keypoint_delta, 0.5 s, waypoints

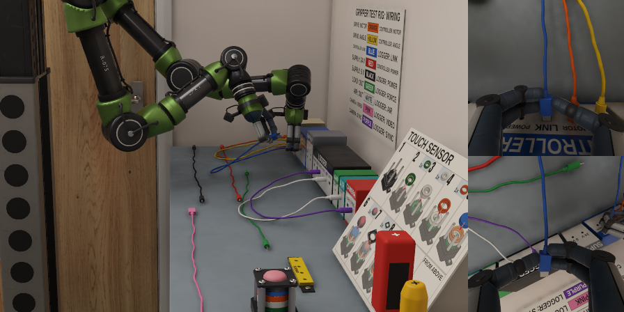R 109 396 1830, 51 83 23, 8 -31 95, 9, tips 0 -16 128, 12 10 130, -12 12 131. L 185 483 2077, -5 100 -5, 2 5 100, 9, tips 0 15 128, 12 -11 130, -12 -13 131. Base. Camera 527, 0 23 97, 100 -1 0

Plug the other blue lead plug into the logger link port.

R500500500500497509498503491t500507497i500494497m500492496 L515498498500500498500502517t500490494i500508495m500510495 B500500500
